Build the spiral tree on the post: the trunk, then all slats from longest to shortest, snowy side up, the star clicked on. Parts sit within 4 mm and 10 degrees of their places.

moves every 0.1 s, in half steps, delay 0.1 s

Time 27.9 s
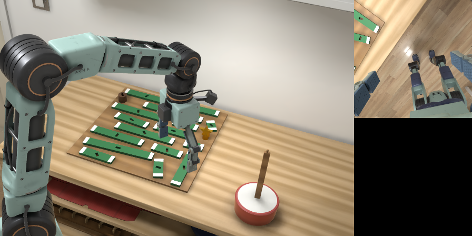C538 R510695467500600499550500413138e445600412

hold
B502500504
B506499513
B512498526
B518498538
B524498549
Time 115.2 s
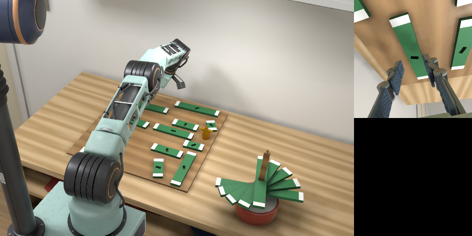C538 R484759617464590523463508408043e484672521

R500510500
R500520500
R500528500
R500528500
R500522500
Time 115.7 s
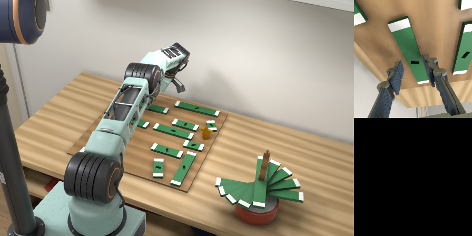C538 R484764617464590523463508407043e484675521

R500514500
R500508500
hold
hold
R500500500500500500480
hold
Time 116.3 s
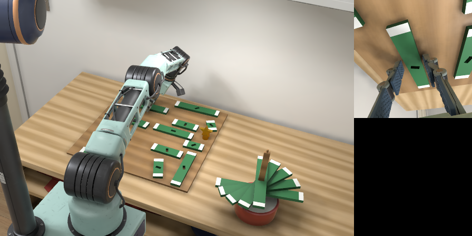C538 R484766617464590523463508408043e484677521

hold
hold
hold
hold
hold
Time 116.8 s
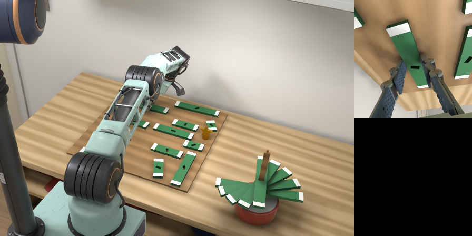C538 R484766617464590523463508408033e484677521

hold
R503482497
R506462489
R518444468500504500500
R530440447500510500500
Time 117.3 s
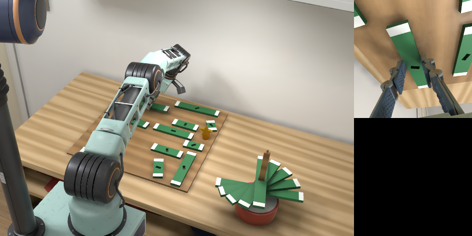C538 R486759614464590523462509408033e485666519

R539438431500516500500
R544442422498518499500
R548450417497520500500
R548454417497520500500
R549458416497520500500
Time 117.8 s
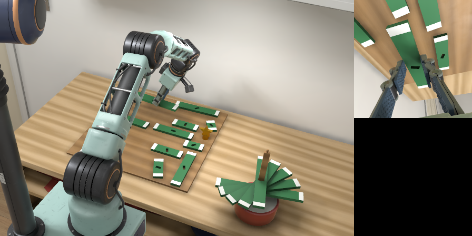C538 R499744594469590530446510417033e486636504

R549458416497520500500e496436445
R550460417497520500500
R549460416499518502500
R550462414499518502500
R550464414497520500500
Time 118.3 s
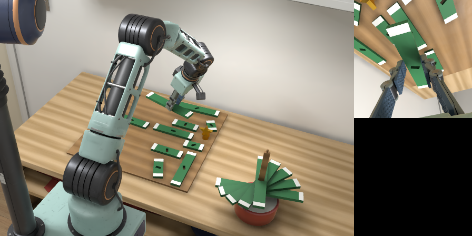C538 R511733573474590535432509427033e486619486

R550464417497520500500
R552464416499520502500
R552466416499520502500
R551466413497520500500
R551466413498520499500
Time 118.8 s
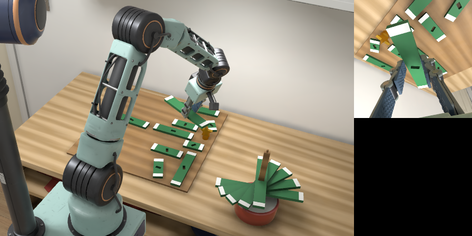C538 R527722547482590540418509444033e484609470

R550468414500520500500
R553468414499520502500
R552468416497520500500
R550468414498520499500
R551468413500520500500
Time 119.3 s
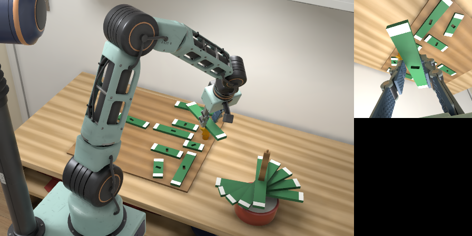C538 R541713523491590542408509461033e481604457

R551472413499520502500
R553472414499520502500
R553472414500520500500
R553472414498520499500
R553474414498518499500
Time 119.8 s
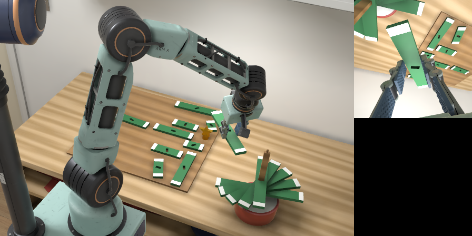C538 R554706501498590544403508477033e480602449

R551474413500514500500
R548480420
R539484434
R528490453497502500500
R518496468
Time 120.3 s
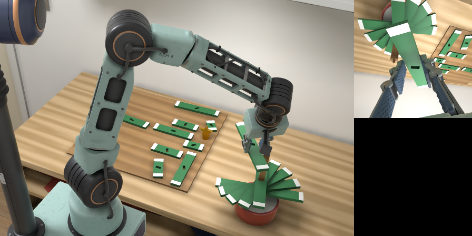C538 R566700479501590543401508486033e484603447

R510500485
R503500497
hold
hold
R517500511
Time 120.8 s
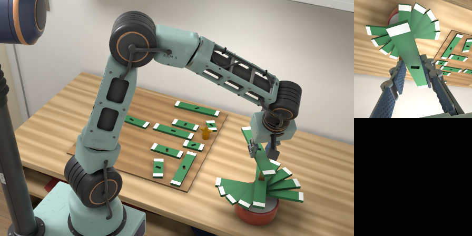C538 R568700477502591542401508486033e485603447

R533500520
R538506523
R535508521501500498500
R523510513
R511514506
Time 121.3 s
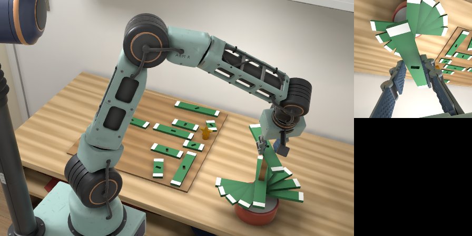C538 R576701482501590543401508486033e492606452

R502516501
R500514500
R500514500
R500514500
hold
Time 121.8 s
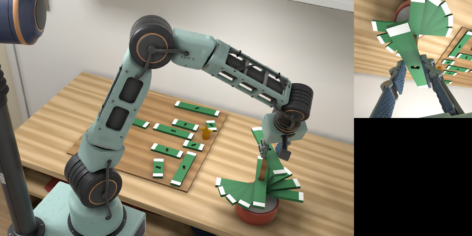C538 R576705482502590543401509486033e494607453

R500502500
hold
hold
R500516500
R500532500
R500552500
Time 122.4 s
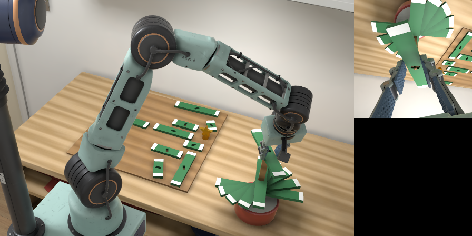C538 R576708482502590543401509486033e495608453

R500566500
R500572500
R500572500
R498562499
R500548500
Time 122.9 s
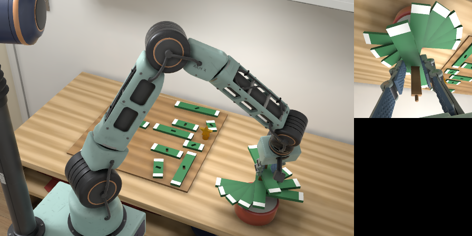C538 R576726482501590543401508486033e504613456

R500534500
R500522500
hold
R500502500
hold
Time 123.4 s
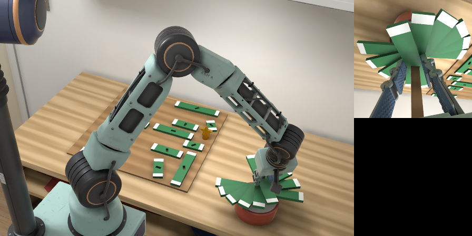C538 R576733482502590543401509486033e506615457

hold
R500500500500500500510
hold
hold
hold
R501492496
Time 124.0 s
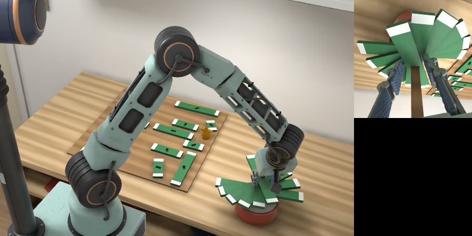C538 R576733482502590543401509486043e506615457

R502474488
R502450481
R503424477
R500410482499500502472
R497404495
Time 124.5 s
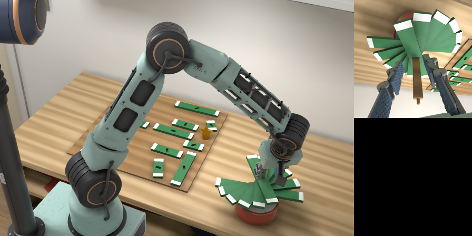C538 R577714477502590543401508486037e499610453

R490414515500496500500
R486426535503494500500
R479442560503492500500
R473460579503488497500
R469476594503484497500
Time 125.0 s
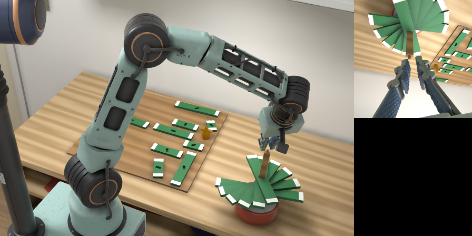C538 R571698492500590544403511478015e489605452

R469492597503484497500
R470504599505486497500
R470510599505486497500
R469516597503484497500
R471522598504484495500
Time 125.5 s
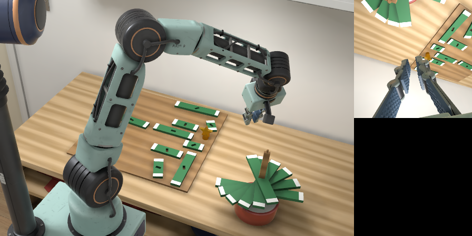C538 R564699517496589546407514466015e488606458

R472524596504486495500
R471528595504486495500
R474530595505486497500
R474532595505486497500
R472536594504484495500
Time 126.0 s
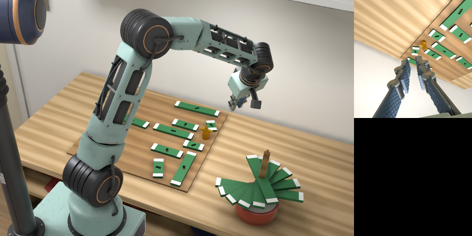C538 R556707543493588548413518454015e491611469

R470536592504484495500
R475538591504486495500
R473540592504486495500
R475542591505486497500
R475544591505486497500
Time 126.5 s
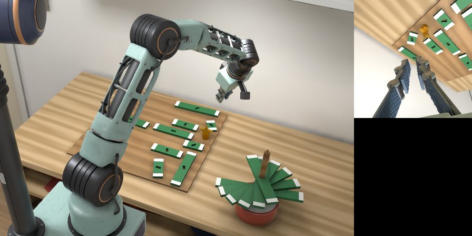C538 R548718569489586549422523442015e495621482

R476546589504486495500
R474548588504486495500
R476548586504486495500
R476552586505486497500
R477554585505486497500
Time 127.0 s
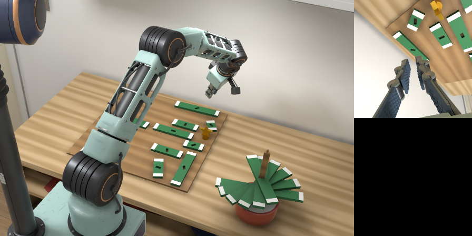C538 R540734595484585549432527431015e499636497

R478556583504486495500
R478560580504486495500
R478564577505490497500
R484564567504494498500
R487560554
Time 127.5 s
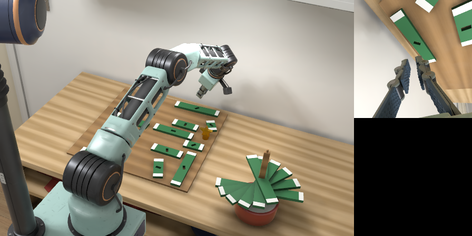C538 R534751616481585549441530425015e501661510

R494552536
R499540520
R501524508
hold
hold
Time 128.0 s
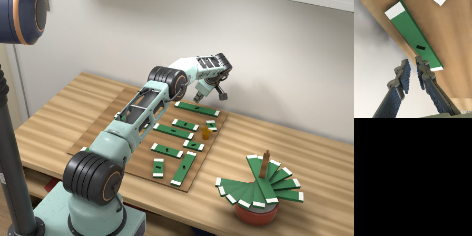C538 R533758620481585550440530426015e502673513

hold
hold
R500512500
R501522498
R501524498
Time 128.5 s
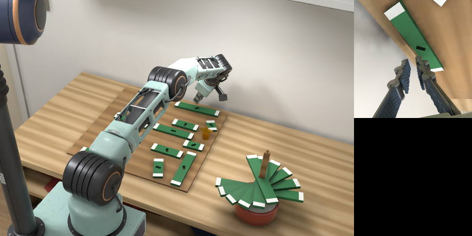C538 R533760619481585550440530426015e502674514

R500518500
R500516500
R500514500
hold
hold
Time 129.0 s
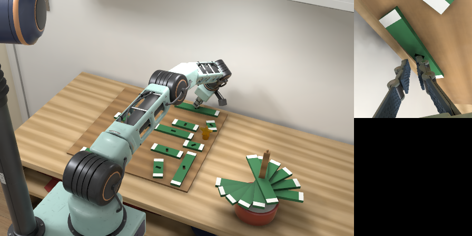C538 R533764619481585550440531426015e502676514

hold
R494502498
R485502496
R481502495
R479500493
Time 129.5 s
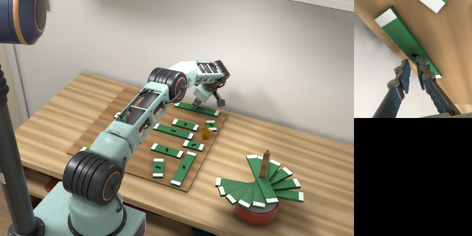C538 R531765619481584550440531426015e501673514

R479500493
R479500493
R479502493
R479502493
R479502493
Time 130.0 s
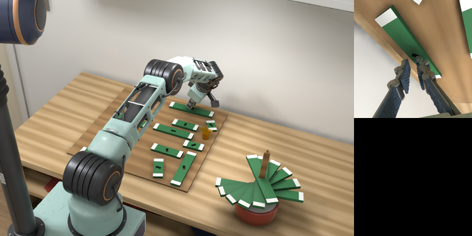C538 R525765617481584550440531426015e498666514

R479500493
R479500493
R482502493
R479502493
R479502493
